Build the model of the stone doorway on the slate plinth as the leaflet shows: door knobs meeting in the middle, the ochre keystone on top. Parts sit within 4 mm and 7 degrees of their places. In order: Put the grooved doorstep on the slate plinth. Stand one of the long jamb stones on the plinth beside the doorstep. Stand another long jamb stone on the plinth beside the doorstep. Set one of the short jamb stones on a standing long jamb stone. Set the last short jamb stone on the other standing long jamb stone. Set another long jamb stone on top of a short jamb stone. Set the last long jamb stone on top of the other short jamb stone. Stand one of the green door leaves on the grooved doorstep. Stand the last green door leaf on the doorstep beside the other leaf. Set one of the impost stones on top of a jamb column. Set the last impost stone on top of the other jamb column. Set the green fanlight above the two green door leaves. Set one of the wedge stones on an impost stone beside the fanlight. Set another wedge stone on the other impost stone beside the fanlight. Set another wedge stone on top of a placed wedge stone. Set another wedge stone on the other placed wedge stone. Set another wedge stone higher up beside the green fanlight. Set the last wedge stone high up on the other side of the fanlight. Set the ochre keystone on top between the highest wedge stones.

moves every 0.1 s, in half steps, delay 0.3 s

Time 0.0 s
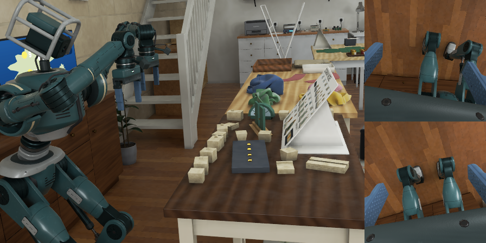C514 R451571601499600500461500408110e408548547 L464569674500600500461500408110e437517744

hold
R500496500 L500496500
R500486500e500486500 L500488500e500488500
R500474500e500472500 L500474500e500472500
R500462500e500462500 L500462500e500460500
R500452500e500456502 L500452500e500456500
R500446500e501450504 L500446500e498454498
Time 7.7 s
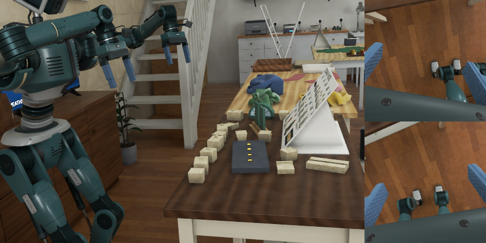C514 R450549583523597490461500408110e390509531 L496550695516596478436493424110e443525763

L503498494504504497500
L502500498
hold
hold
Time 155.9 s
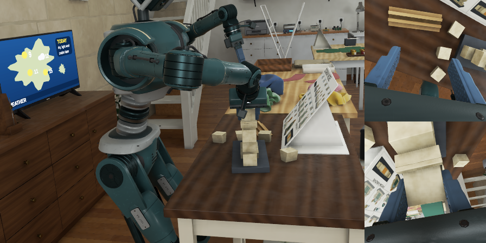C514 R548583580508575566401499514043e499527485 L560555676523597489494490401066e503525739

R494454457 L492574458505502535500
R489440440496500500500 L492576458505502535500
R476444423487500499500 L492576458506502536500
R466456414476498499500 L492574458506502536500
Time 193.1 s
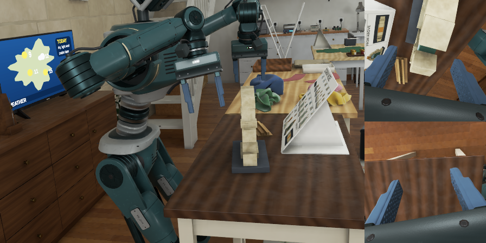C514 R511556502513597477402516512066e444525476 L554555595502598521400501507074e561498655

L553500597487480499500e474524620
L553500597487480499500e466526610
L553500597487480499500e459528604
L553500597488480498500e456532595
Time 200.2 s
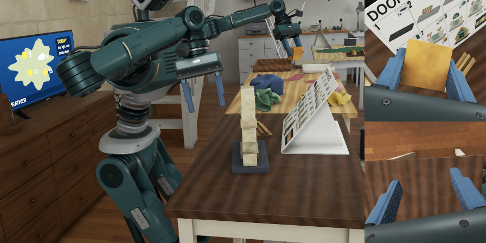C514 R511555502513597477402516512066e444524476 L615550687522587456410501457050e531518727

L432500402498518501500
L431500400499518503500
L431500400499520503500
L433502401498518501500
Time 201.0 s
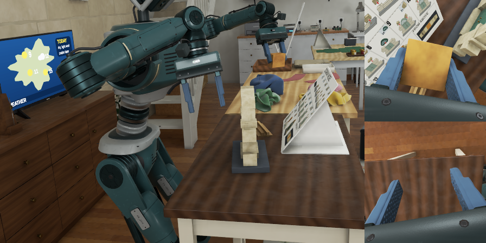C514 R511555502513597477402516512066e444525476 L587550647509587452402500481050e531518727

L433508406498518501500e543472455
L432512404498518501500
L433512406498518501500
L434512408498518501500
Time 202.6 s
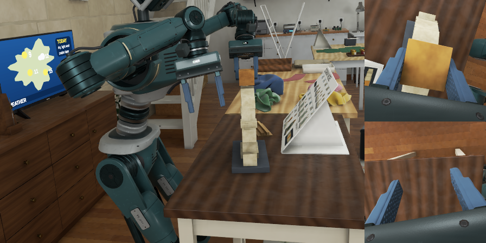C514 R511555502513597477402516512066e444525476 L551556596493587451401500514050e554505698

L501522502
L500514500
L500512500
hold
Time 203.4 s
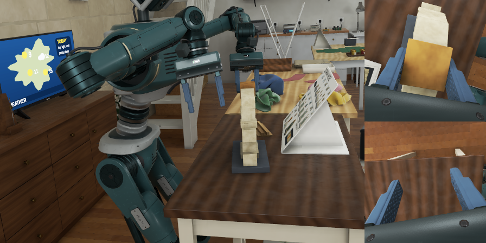C514 R511555502513597477402516512066e444525476 L551566596493587452401500514050e556509698

hold
hold
hold
hold
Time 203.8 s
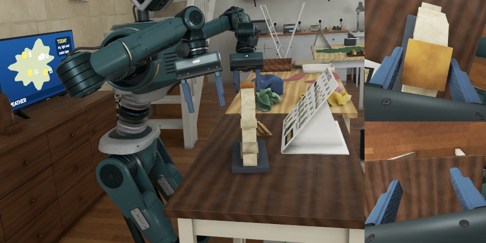C514 R511555502513597477402516512066e444525476 L551566596493587452401500514063e556509698

L500492504
L501476513e488486513
L505452528
L507428545
L507420562
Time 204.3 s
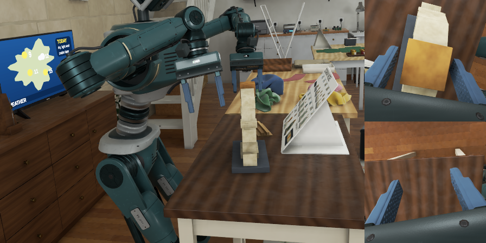C514 R511555502513597477402516512066e444525476 L551566597493587452401500514072e556509698

L507430579
L509442593502500499538e439512575
L510452601e434520573
L509456604e432526568
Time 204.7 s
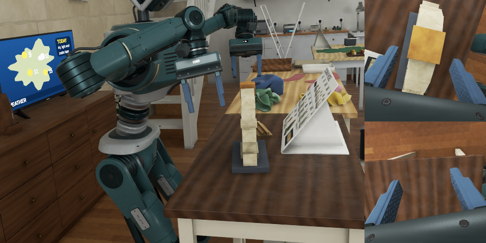C514 R511555502513597477402516512066e444525476 L552552605493587452401500513072e549506707

L508458602e435530558
L506462588
L506474564
L505486539
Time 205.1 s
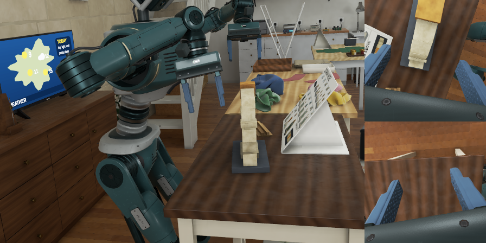C514 R511555502513597477402516512066e444525476 L554541626494587452401500513094e536511722

hold
hold
hold
L500500500
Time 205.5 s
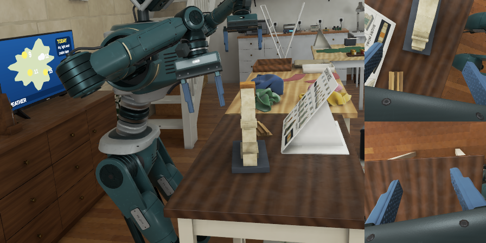C514 R511555502513597477402516512066e444525476 L555535640493587451401500514110e527515729

hold
hold
hold
hold
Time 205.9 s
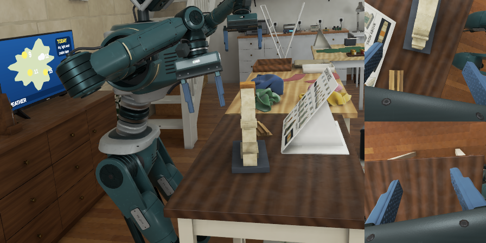C514 R511555502513597477402516512066e444525476 L555535640493587452401500514110e527515729

hold
hold
hold
hold
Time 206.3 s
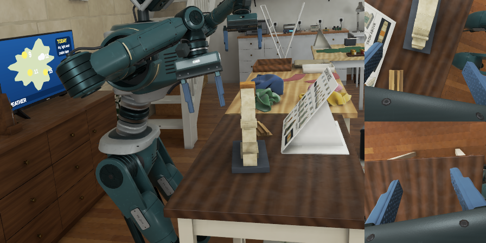C514 R511555502513597477402516512066e444525476 L555535640493587452401500514110e527515729

hold
hold
hold
hold
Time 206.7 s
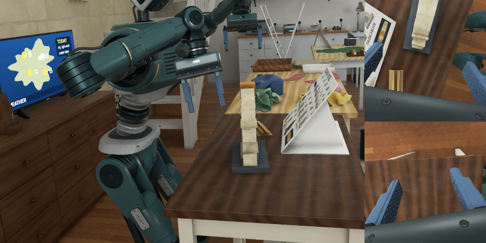C514 R511555502513597477402516512066e444525476 L555535640493587452401500514110e527515729

done
